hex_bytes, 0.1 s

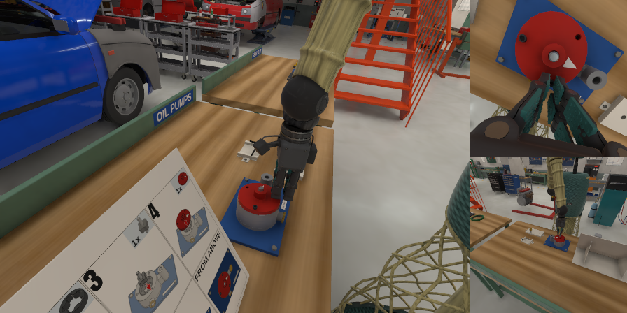R 144 387 455, 0 100 -1, 12 1 99, 9. Base. Camera 477, 4 55 84, 100 -8 0

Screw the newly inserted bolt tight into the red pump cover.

80E7D88008187F2AD6F1C800800800
